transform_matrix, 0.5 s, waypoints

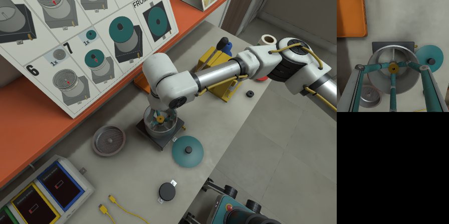R 660 -123 109, 0 0 -100, -80 60 0, 27, tips 0 -18 199, 18 11 200, -17 11 199. Camera 508 110 725, 20 -40 -89, -84 -53 5
matrix: -0.604 -0.797 -0.003 0.660 -0.797 0.604 0.000 -0.123 0.002 0.002 -1.000 0.109; gripper: 0.027; thumb: 0.000 -0.018 0.199; index: 0.018 0.011 0.200; middle: -0.017 0.011 0.199

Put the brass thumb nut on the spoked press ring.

matrix: -0.724 -0.690 -0.003 0.660 -0.690 0.724 0.001 -0.122 0.001 0.003 -1.000 0.106; gripper: 0.012; thumb: 0.000 -0.009 0.196; index: 0.001 0.004 0.194; middle: -0.001 0.004 0.194
